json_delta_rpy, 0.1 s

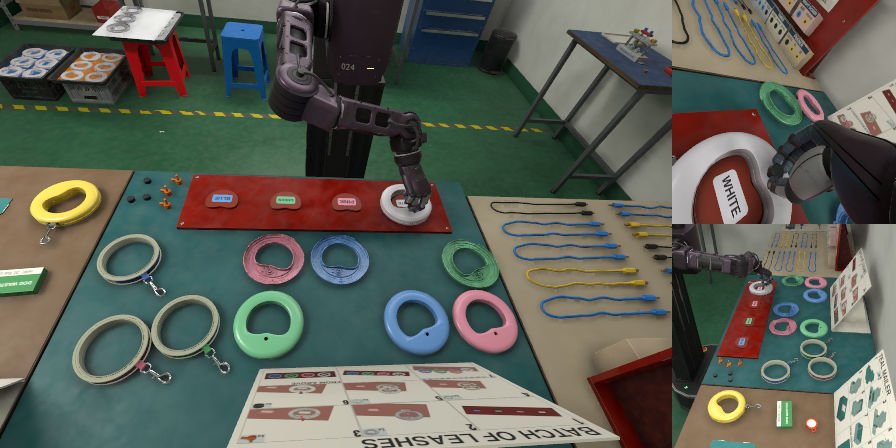R 442 137 59, 1 -3 -100, 87 50 -1, 12, tips 13 26 104, 20 51 105, 6 50 106, -8 34 50, -18 34 45. Base. Camera 992 -151 648, -63 11 -77, 6 99 10

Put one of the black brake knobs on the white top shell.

{"arm": {"position": {"x": -0.7, "y": 0.1, "z": -1.7}, "grip": 0.00}}
